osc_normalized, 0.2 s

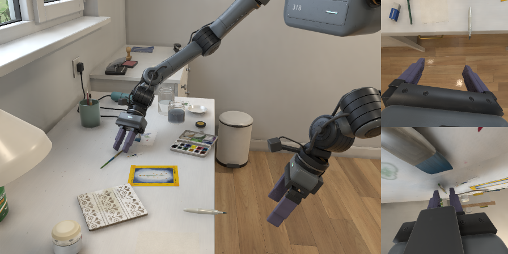R 656 -260 23, 63 43 -64, -56 83 0, 26. L 530 324 110, 34 -25 -91, -74 -67 -9, 94. Base. Camera 1063 735 592, -52 -75 -42, -83 56 4

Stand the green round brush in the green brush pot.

[0.004, 0.002, -0.011, 0.000, 0.000, 0.000, 0.46, 0.000, 0.000, 0.000, 0.000, 0.000, 0.000, -1.00, 0.000, 0.000, 0.000]
